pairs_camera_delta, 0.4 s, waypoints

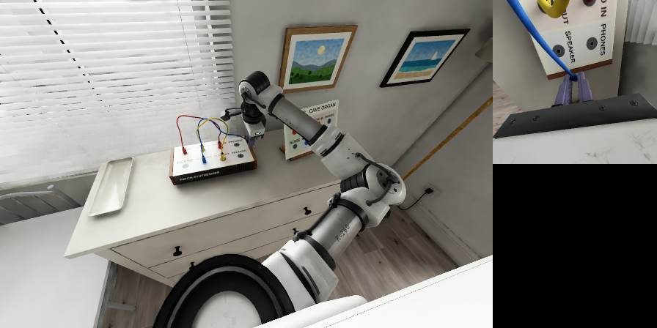R 15 -87 625, -3 51 86, -31 -82 48, 13. Base. Head -15 47. Camera 504, 0 -69 -73

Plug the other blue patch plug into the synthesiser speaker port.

position x=-19 y=+2 z=-27 rotation rx=-7.4 ry=-7.6 rz=+18.9 grip=-13 | base forward=+0 left=+0 turn_left=+0.0 | head pan=+0.1 tilt=+0.0
